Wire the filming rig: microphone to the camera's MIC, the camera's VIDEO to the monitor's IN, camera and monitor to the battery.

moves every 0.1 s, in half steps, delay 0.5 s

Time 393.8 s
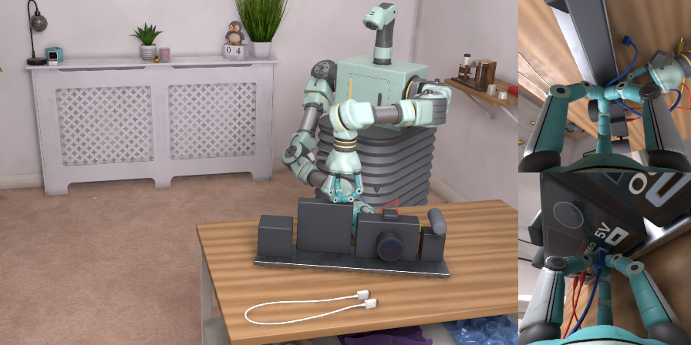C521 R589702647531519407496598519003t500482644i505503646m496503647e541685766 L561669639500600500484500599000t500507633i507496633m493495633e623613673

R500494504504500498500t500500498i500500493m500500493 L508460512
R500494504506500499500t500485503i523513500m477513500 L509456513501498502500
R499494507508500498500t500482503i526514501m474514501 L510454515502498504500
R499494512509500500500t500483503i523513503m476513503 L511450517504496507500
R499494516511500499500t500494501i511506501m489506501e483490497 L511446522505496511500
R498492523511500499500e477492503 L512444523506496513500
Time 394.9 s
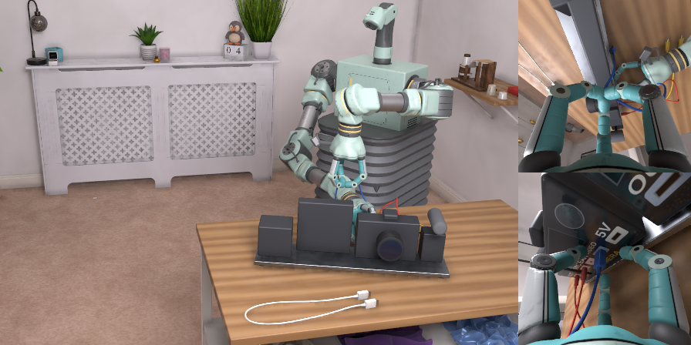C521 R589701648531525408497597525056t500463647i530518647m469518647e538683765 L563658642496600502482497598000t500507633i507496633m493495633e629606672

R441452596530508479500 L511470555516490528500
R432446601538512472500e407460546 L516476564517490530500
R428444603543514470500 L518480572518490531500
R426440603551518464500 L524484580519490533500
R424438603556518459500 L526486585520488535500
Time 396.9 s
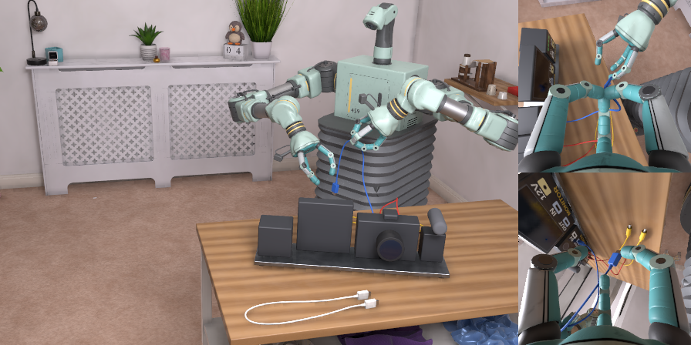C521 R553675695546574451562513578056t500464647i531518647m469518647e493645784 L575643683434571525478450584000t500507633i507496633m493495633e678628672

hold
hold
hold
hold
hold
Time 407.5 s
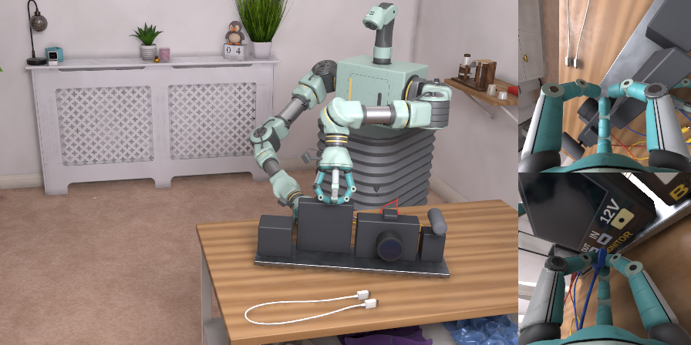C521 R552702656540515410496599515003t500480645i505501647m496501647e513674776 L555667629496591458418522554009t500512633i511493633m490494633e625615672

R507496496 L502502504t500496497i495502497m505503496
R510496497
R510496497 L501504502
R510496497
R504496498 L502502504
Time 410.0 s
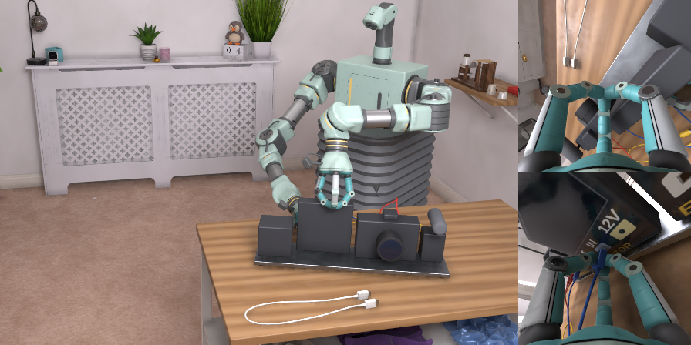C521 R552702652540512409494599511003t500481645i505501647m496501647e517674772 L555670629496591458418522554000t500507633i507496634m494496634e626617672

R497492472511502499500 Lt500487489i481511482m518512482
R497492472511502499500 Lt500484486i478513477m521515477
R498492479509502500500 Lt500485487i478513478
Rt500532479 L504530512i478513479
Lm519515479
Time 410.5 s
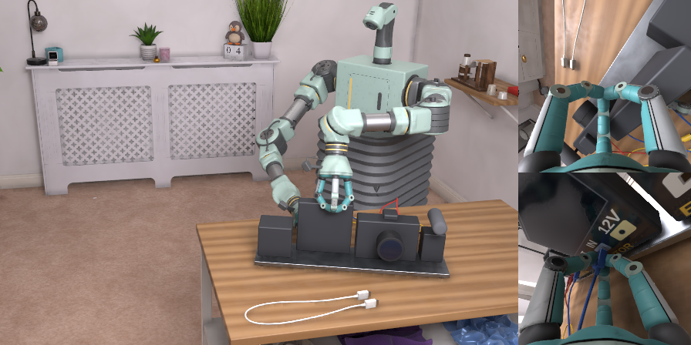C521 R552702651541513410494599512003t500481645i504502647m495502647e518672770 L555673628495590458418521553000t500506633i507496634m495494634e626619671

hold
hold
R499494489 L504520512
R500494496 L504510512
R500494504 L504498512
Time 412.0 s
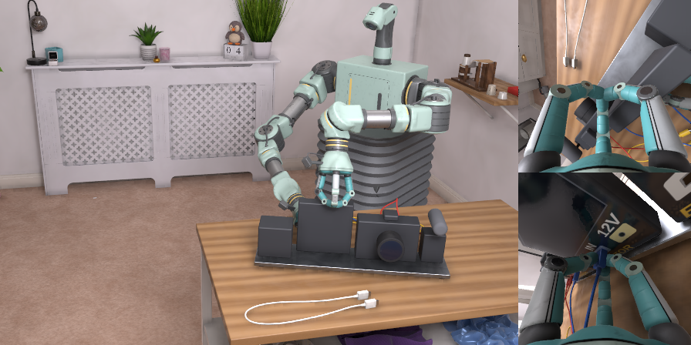C521 R552702650540519410494598518003t500481644i505502647m496502647e516669769 L555670629496591458418521554000t500504632i507496633m497495632e626617671

Lt500495495i491506492m508508492
L501496506t500499498i496503497m502504497
Lt500500499i498502498m501503498
Li498501498m501502498
Lm502502498
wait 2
R500496504
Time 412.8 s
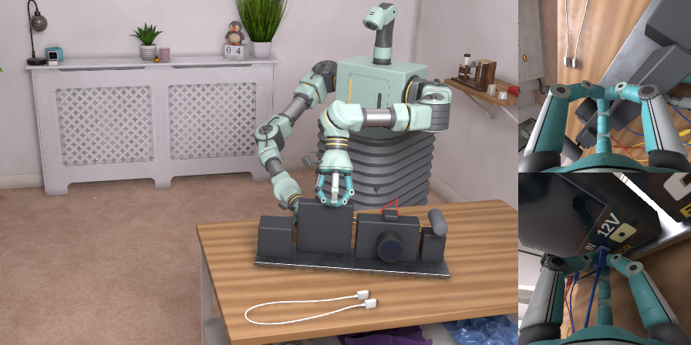C521 R552702650540519410494598518003t500481644i505502647m496502647e516669770 L555669629496591458418521554000t500507632i508497633m495496633e626616672

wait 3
R500496504
hold
Ri459476450m541476450
Rm540476450
hold
hold
Rm541476450e508508498
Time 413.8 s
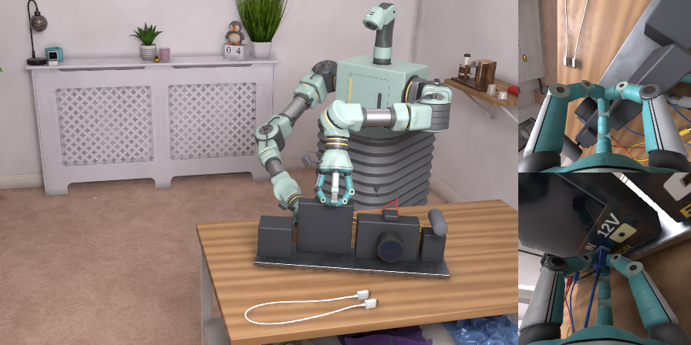C521 R552702650540519410494598518003t500481644i505502647m496502647e516669769 L555669629496591458418521554000t500507632i508497633m495495633e626616672

hold
Ri458477450e512516501
hold
Re511518504
hold
Re513522500
hold
Re517524503
hold
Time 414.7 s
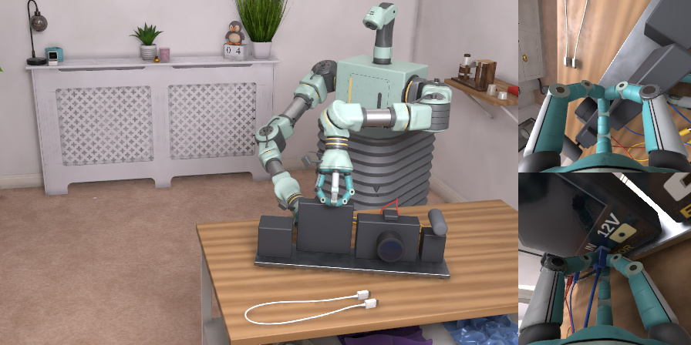C521 R552702650540519410494598518003t500481644i505502647m496502647e517671770 L555669629496591458418522554000t500507632i508497633m495495633e626616672

Re520526504
Re522528505 Li497502498
Re527532505
Re529532504
Re530532503
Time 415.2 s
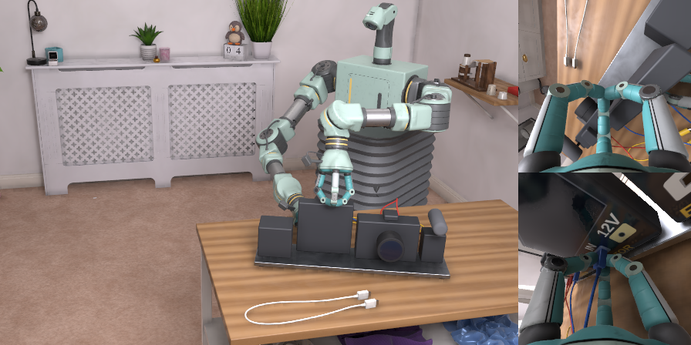C521 R552702650540519410494598518003t500481644i505502647m496502647e518674771 L555669629496591458418521554000t500507632i508497633m495495633e626616672

Re535536503
Re538536501
R500496504500500500500t500519490i472484477m528484477e534530501 Lt500499499i498501498m502502498
R501494506502500499500t500502499i497498498m503498498e522518500 L501492502t500505500i503498499m496499499
Rt500499500i501501500m499500500 L500490500t500512501i509495500m489495500
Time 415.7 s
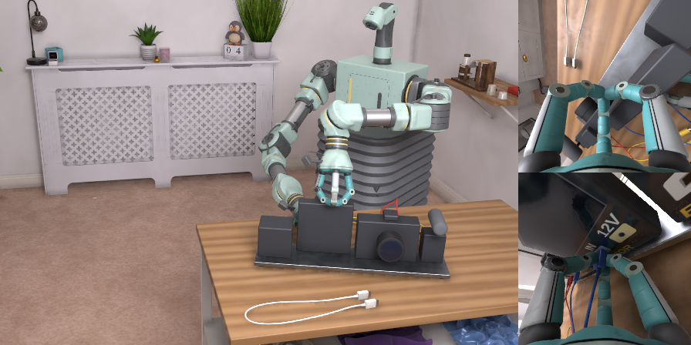C521 R552702650540519410494598518003t500481644i505502647m496502647e522679773 L555669629496591458418522554000t500507632i508497633m495495633e626616672

R500494504504500500500t500498500i502501500m498501500 L499486498t500513500i511494500m487494500
R500494504507500501500t500497500i502501499m498501499 L499484498t500509500i508495501m491495501
R500492504509500500500t500493500i507504499m493504499 L499480498t500503500
R498492510509502500500t500483501i520511499m478512498e484486499 L499478498i501499500
R498490519511502499500t500480501i524514499m473515498e479490506 L500478496i500499500
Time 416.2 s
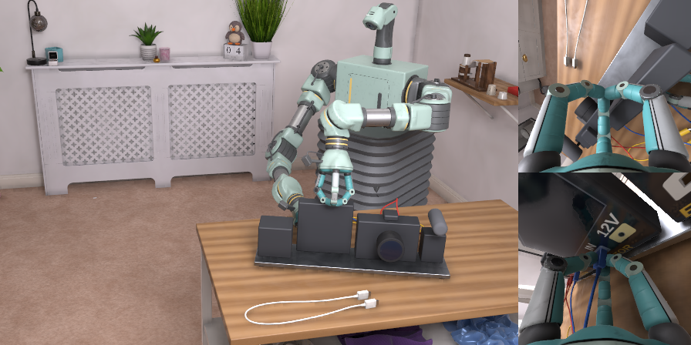C521 R552702650540519411495598519006t500479645i506503648m495503648e527684774 L555669629496591458418521554004t500510632i509496632m493495632e626616672

R495488531511502499500t500487501i517510499m482510499e466490517 L502478495
R488482548514502497500t500497501e451488531 L508478494501496502500i499500500
R477476567517504494500t500503501m499501501 L517478494503488505500t500499500i499500500m501501500
R467466586522506489500t500505500 L530478492504480509500
R456458600523510484500t500505500 L547478490506468513500
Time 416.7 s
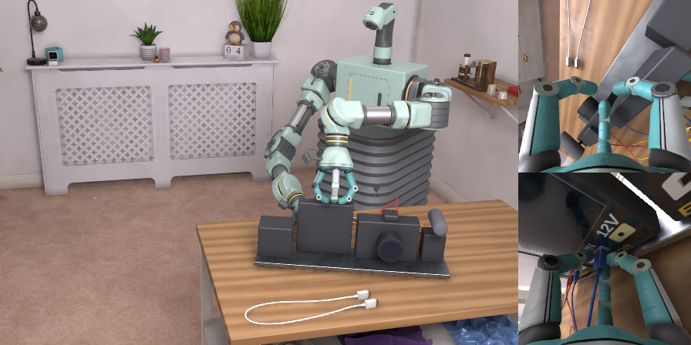C521 R552702651540524411495597523035t500466646i519510647m481511647e524682774 L555666628496591458418521554026t500521633i519491633m482490633e625614672

R446452612526512480500 L568480489509454518500
R444450617528514480500 L587482486511442522500
R448450620528514480500 L603486483512430523500
R455452616526514480500 L615490479512422525500
R460454613524514481500 L624494476515416526500
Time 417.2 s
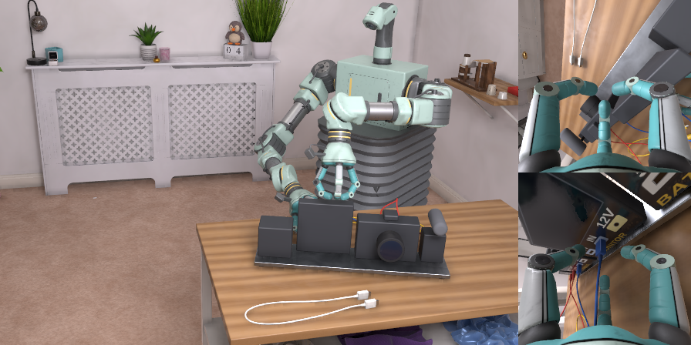C521 R548699661539532413499594534057t500462647i531518646m469518647e512680784 L557663626496591459415518549024t500520633i518490633m483490633e628613671

R464456612524514481500 L629496476515412526500
R467458610524512481500 L632498475518412527500
R467458610524512481500 L633498476517410525500
R469458609522512482500 L632496475516410523500
R467456610522512482500 L633496476515408522500
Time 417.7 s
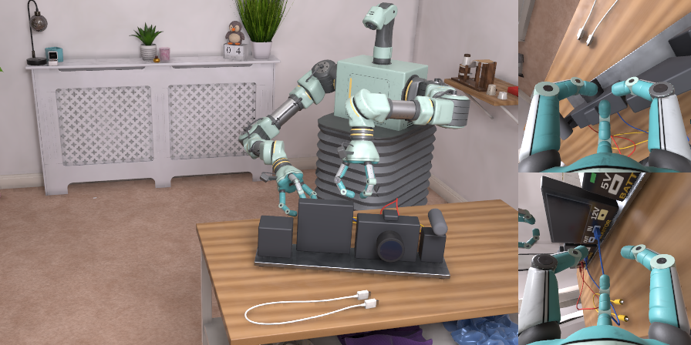C521 R537690683535542416515586549056t500464647i531518646m469518647e499678802 L575660623499594465401502510024t500520633i517490633m483490633e643613669

R467458610522512482500 L633496476514408520500
R467458610522512482500 L633498476513408518500
R467458610522512482500 L632498475513408513500
R467458610524512481500 L632498475514406511500
R467458610524512481500 L631496476514406511500
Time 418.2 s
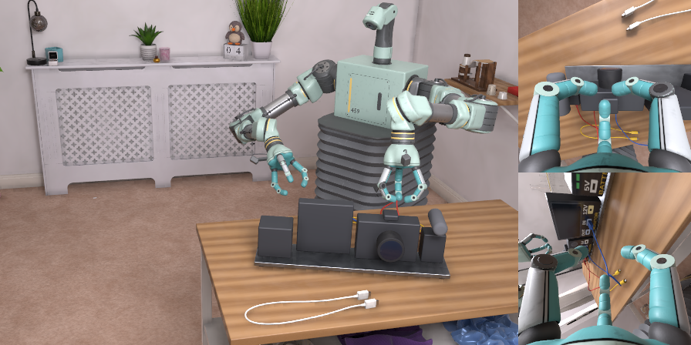C521 R531682705534551421530574560056t500464647i531518646m469518647e491671818 L601660617500597476414488451024t500520633i517490633m483490633e662616669

R467458610524512481500 L632496477514406511500
R469460609522512482500 L632498477513406509500
R469460605522512482500 L627500477514410506500
R472464596521510483500 L616504478513418505500
R474468582518508487500 L598506483511430504500
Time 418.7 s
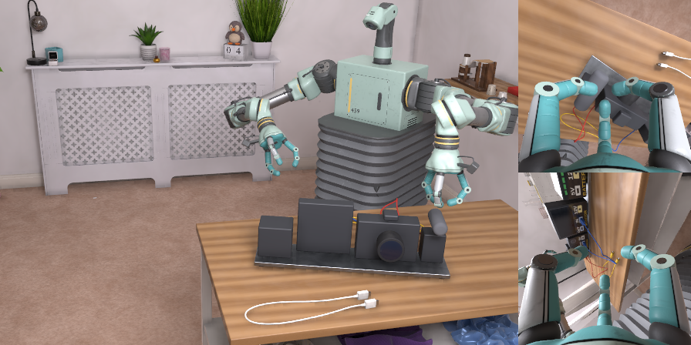C521 R524675726534558426544560567056t500464647i531518646m469518647e485662835 L627661612501599486460487409024t500520633i517490633m483490633e675617671

R479474566514506488500 L580506485508444503500
R486480549510506493500 L558506491505458502500
R493488530
R496494515
hold
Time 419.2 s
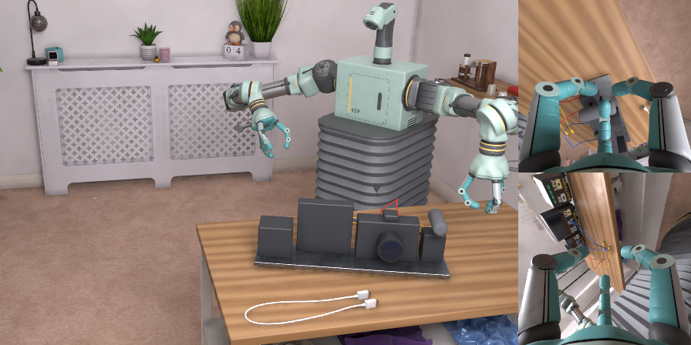C521 R518668746535565432556543571056t500464647i531518646m469518647e484651852 L651661608501600496520496402024t500520633i517490633m483490633e680617672

hold
hold
hold
B503498500
B509494499
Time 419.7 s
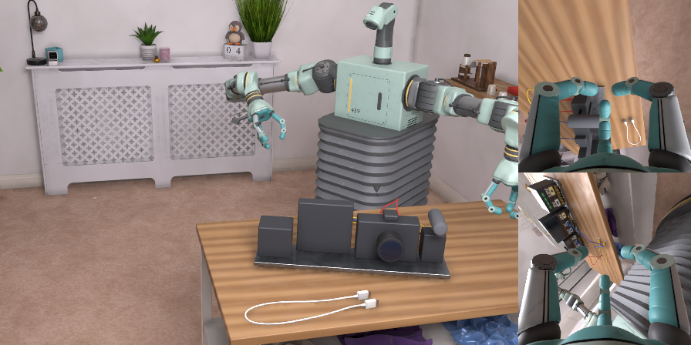C521 R516665754536567435560537571056t500464647i531518646m469518647e485648858 L660663606500600500542500409024t500520633i517490633m483490633e680617672

L499496503 B517489498
B525483496
B533478495
B540474495
B545470495
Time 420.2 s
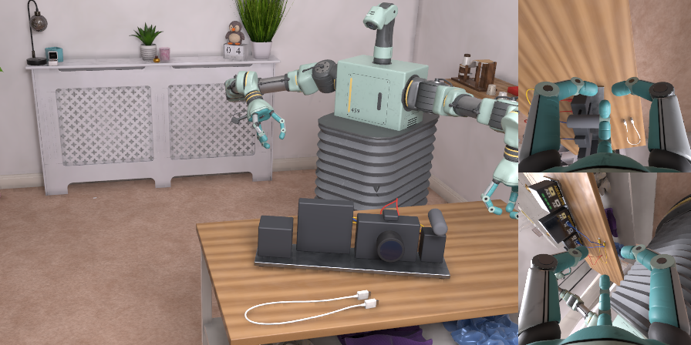C521 R515664754535567435559537571056t500464647i531518646m469518647e483648858 L660663605500600500542500409024t500520633i517490633m483490633e678617672

B550467494
B555464493
B559461492
B561459492
B563457491
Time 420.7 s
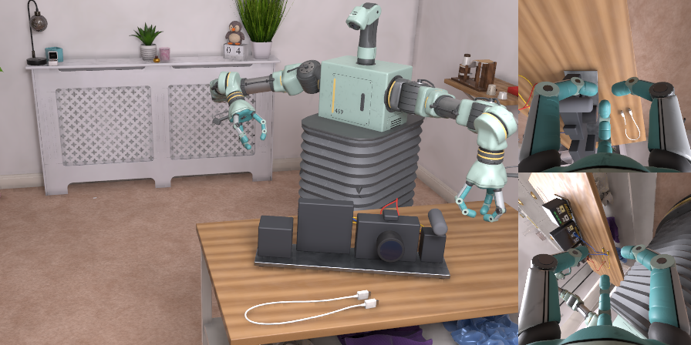C521 R494665750535567435561537570056t500464647i531518646m469518647e465648854 L636663599500600500541500409024t500520633i517490633m483490633e656617666

B564457491
B564457492
B563458492
B561460492
B558462492
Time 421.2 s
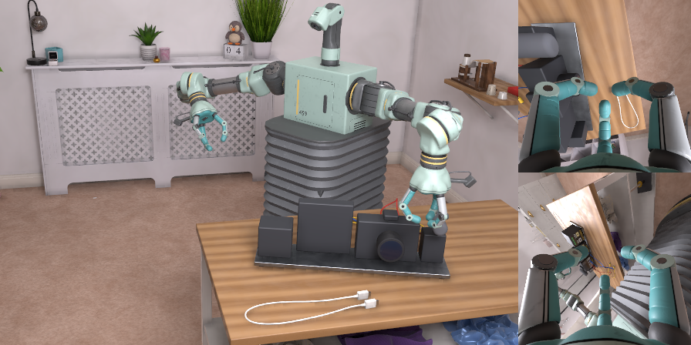C521 R459665744533567434563537569056t500464647i531518646m469518647e433648849 L597663590500600500538500408024t500520633i517490633m483490633e619617656

B554464493
B549467494
B543471495
B537475495
B531479496
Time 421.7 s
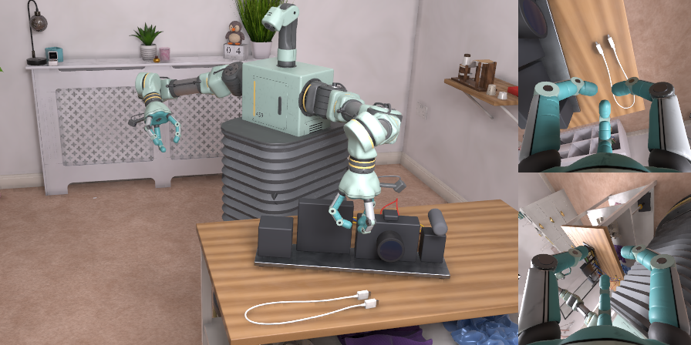C521 R421665739531567433564537567056t500464647i531518646m469518647e398648845 L555662581501600500535500406024t500520633i517490633m483490633e579617646

B524485497
B516490498
B508495499
hold
hold
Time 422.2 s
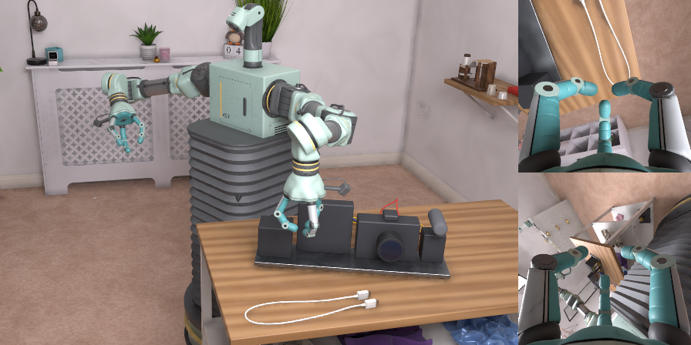C521 R396665737530567432566537566056t500464647i531518646m469518647e375648843 L526662576501600500534499406024t500520633i517490633m483490633e552617641

hold
hold
hold
hold
hold
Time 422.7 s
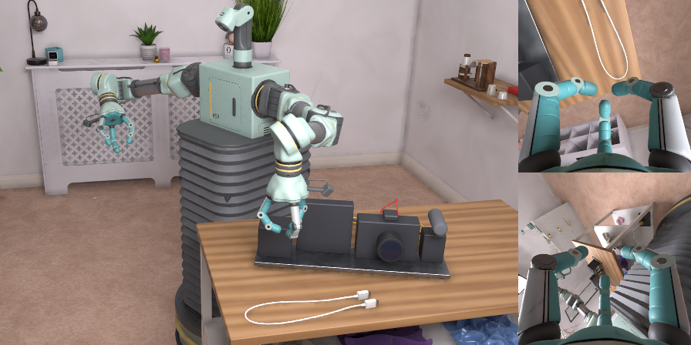C521 R391665736530567432566537565056t500464647i531518646m469518647e370648843 L521662575500600500534500406024t500520633i517490633m483490633e547617640

hold
hold
hold
L496518504
L489542505
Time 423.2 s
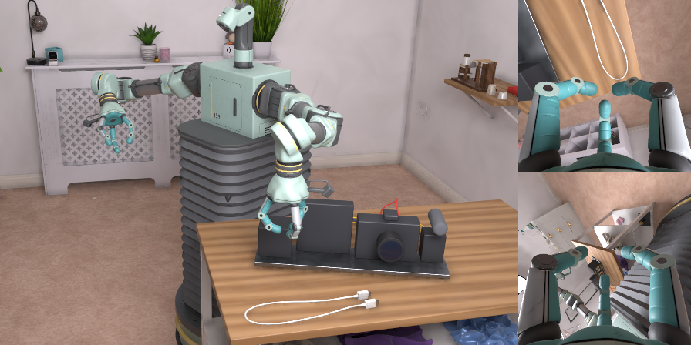C521 R391665736530567432566537565056t500464647i531518646m469518647e370648842 L521663575500600500533500406024t500520633i517490633m483490633e546617640

L481580507
L475608508500502500500
L470630511
L467640510
L467642510
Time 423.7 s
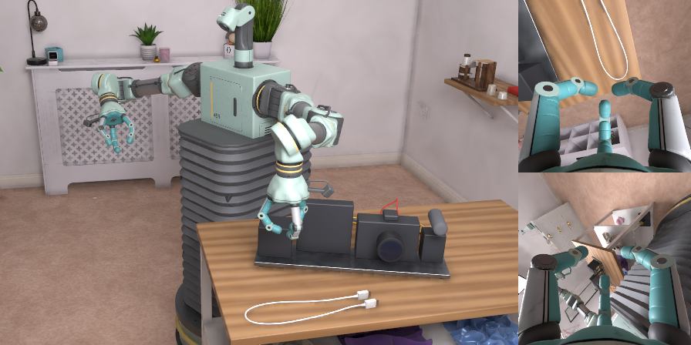C521 R391665736530567432566537565056t500464647i531518646m469518647e370648842 L520665575500600500533500406024t500520633i517490633m483490633e547619640

L467640510501502502500
L473624509
L478606509
L487578506
L494556505498500501500
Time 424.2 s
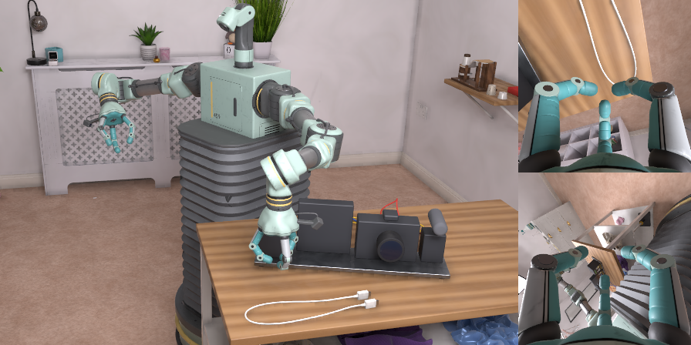C521 R391665736530567432566537565056t500464647i531518646m469518647e370648842 L515689576501600500533500405024t500520633i517490633m483490633e547631639

L499538503
L499524503
L499514503
L499504503
hold
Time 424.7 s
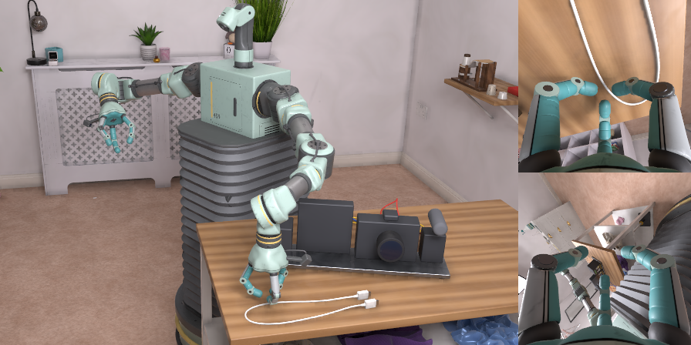C521 R391665736530567432566537565056t500464647i531518646m469518647e370648842 L511710577500600501532500405024t500520633i517490633m483490633e542641640

hold
Lt500496500i496501500m503502500
Li496502500m504502500
Lt500496500i496502500m504502500
Lt500496500i496502500m504502500
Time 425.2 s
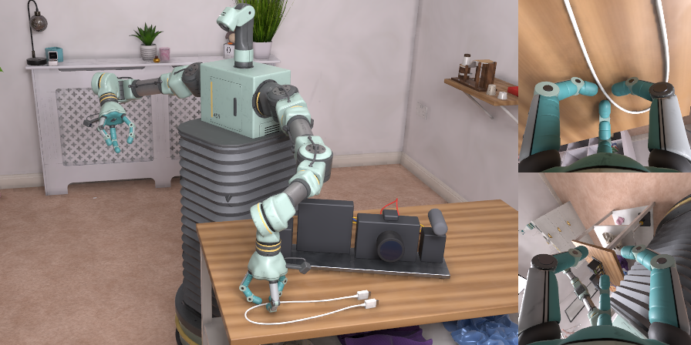C521 R391665736530567432566537565056t500464647i531518646m469518647e370648842 L511713577500600500532500405023t500520632i517490632m483491632e542643640

Li496502501m504502501
L502502504t500497501i496502501m504502501
Lt500496501i496502501m504502501
Lt500496500i496502500m504502500
Lt500495500i496503500m504502500
L501502502t500495500i496503500m504503500
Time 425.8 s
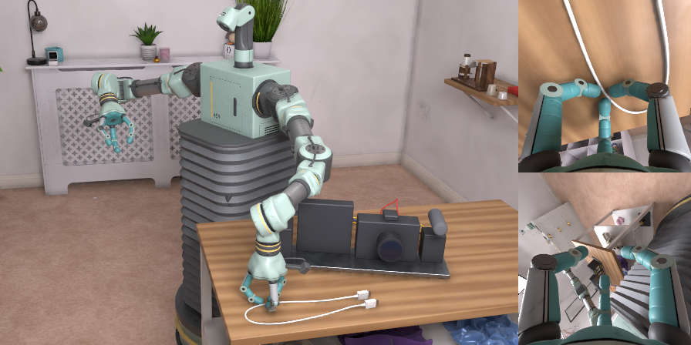C521 R391665736530567432566537565056t500464647i531518646m469518647e370648842 L510713577500600500532500405012t500514632i512493632m488493632e542643640

Lt500495500i496503500m502501500
L501502502t500499499i499501499
Lt500495496i493504495m507505495
Lt500491493i488507490m512507490
Lt500488491i485509487m515509487
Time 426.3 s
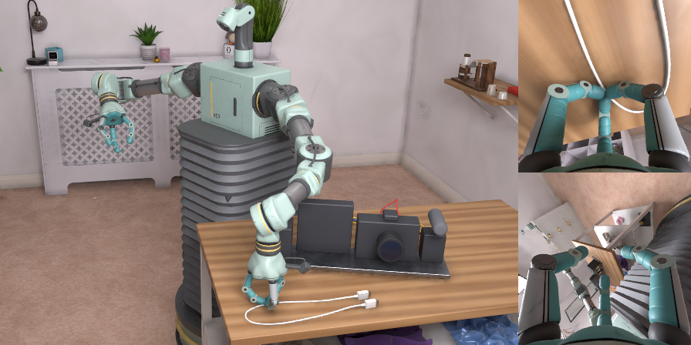C521 R391665736530567432566537565056t500464647i531518646m469518647e370648842 L510713577500600500532500405002t500509633i507495633m492495633e542643640

hold
L502500504
Lt500489492
hold
hold
L501496502t500487490i483510485m517510485
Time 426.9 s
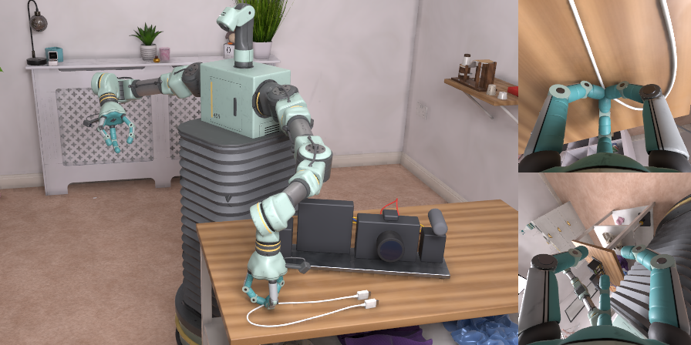C521 R391665736530567432566537565056t500464647i531518646m469518647e370648842 L510713577500600500532500405000t500508633i507495633m493496633e542643640

L501494502t500484487i479513480m521512480
L501486502t500483486i479513479m522512479
L502476504500502500500
L504454503496504502500i479513478m522512478
L506432504493508504500
L511406504487514504500
L513384505482520504500
L522364505474528506500
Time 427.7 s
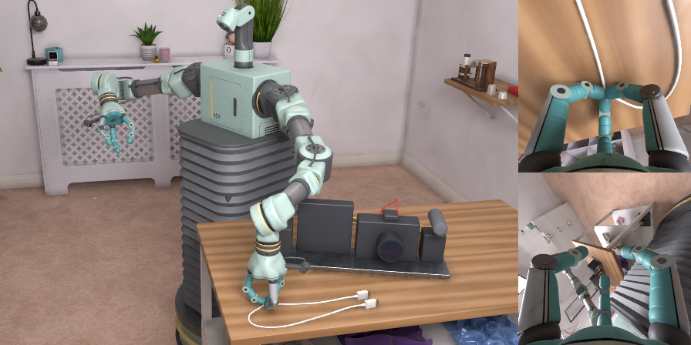C521 R391665736530567432566537565056t500464647i531518646m469518647e370648842 L510712577500600500532500405000t500508633i507496633m493496633e542642640

L527348505469534509500
L535340507464538509500
L538334506460542509500
L541334506457544508500
L543336506457544508500
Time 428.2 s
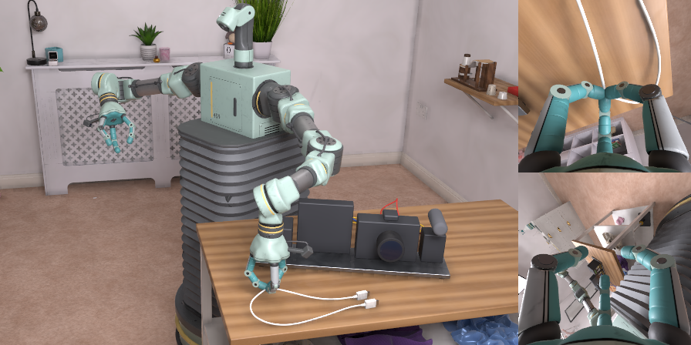C521 R391665736530567432566537565056t500464647i531518646m469518647e370648842 L512697577498600493524494403000t500508633i506496633m493496633e553634641

L543336506457544508500
L543336506457544508500
L544336503457544508500
L542340504457544508500
L539352503459540507500
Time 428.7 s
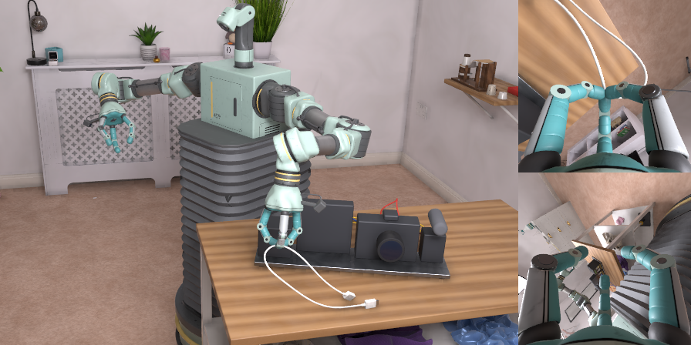C521 R391665736530567432566537565056t500464647i531518646m469518647e370648842 L518666577487595470499470405000t500508633i506496633m493496633e571626649

L536368505463536507500
L529392504470528506500
L522416505478522504500
L514446502486514503500
L508470503
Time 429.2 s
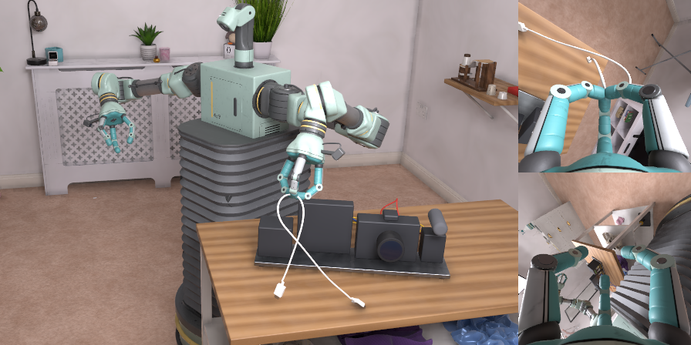C521 R391665736530567432566537565056t500464647i531518646m469518647e370648842 L526635577470582451475444421000t500508633i506496633m493496633e580622655

hold
hold
hold
hold
L498494505
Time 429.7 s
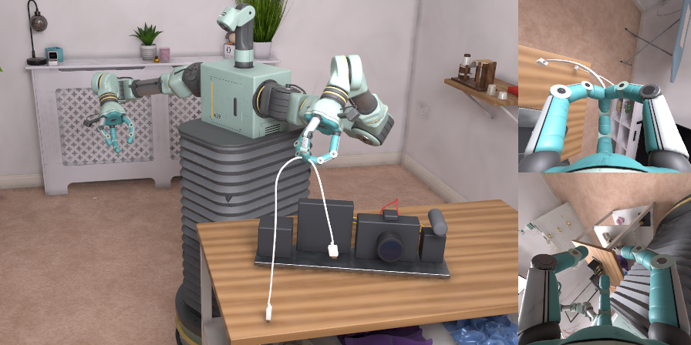C521 R391665736530567432566537565056t500464647i531518646m469518647e370648842 L530617577459571444465430437000t500508633i506496633m493496633e582621656

L496490506497502499500
R501498502 L492480511497504499500
R500498500 L487472515495506498500
R501498497502500499500 L483460520492510497500
R501498497 L477452525489512496500
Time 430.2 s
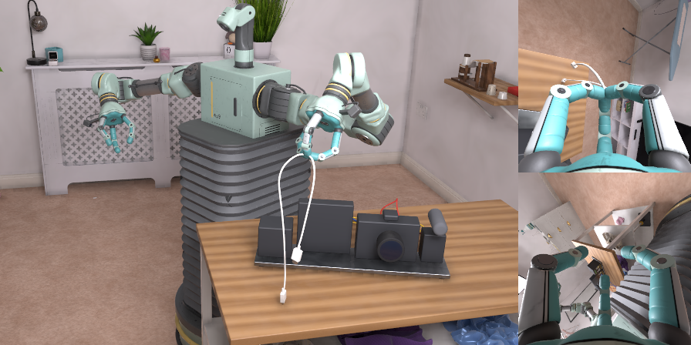C521 R391665736530567432566537565056t500464647i531518646m469518647e370648842 L531616577458571443465430438000t500508633i506496633m493496633e582620656

R500498496 L472440529488516495500
R500498496502500499500 L467430537486520494500
R501498493503500496500 L463418543483522493500
R501498493 L457408548480526492500
R502498490503500496500 L451398553480528492500
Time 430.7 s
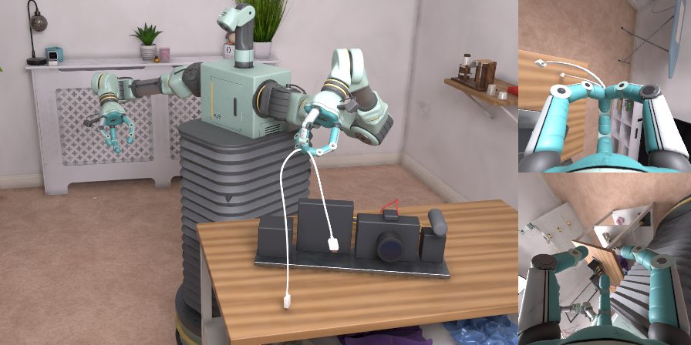C521 R391665735530567432566537566056t500464647i531518646m469518647e369648841 L529612579457570443462428441000t500508633i506496633m493496633e580620655

R502498490504500498500 L442390560478532491500
R501500488505500497500 L435386568477536489500
R501500488505500497500 L428386576474538488500
R503500487504500496500 L421392584474540488500
R503498487504500496500 L416400588475542490500
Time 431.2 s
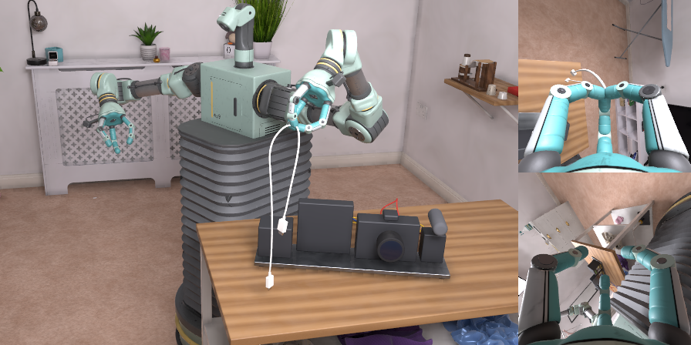C521 R391665734531568433566535566056t500464647i531518646m469518647e368649839 L522598585452566442451425455000t500508633i506496633m493496633e574615652

R502498486504500496500 L412412593478544491500
R502498486504500496500 L407424597479544490500
R504498485505500497500 L402438600482546491500
R502500486505500497500 L399450603482546491500
R502498486505500497500 L395464608483548493500
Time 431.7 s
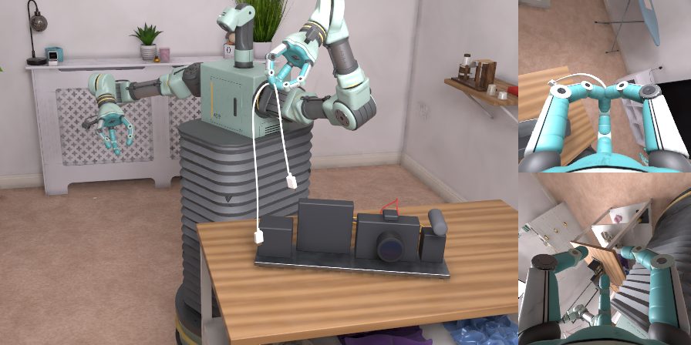C521 R391665731532569436567531567056t500464647i531518646m469518647e367649834 L508577599443561445438424481000t500508633i506496633m493496633e564603649

R502498486504500496500 L392478611485548492500
R504498485504500496500 L387492614488548493500
R504498485504498496500 L383504616489550492500
R502500486 L381514619489550492500
R502500486505500497500 L379520620489550492500
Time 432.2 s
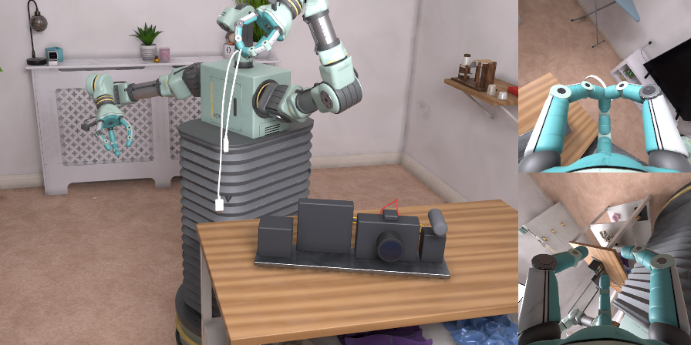C521 R392665728534571438568527568056t500464647i531518646m469518647e366650829 L489564618431558456432428511000t500508633i506496633m493496633e554594648

R504500485505500497500 L380526622492550493500
R504498485504500496500 L380528622492552493500
R502498486504500496500 L379528620492552493500
R504498485504500496500 L379528620492552493500e373506500
R502498486505500497500 L381528619492550493500e368506507
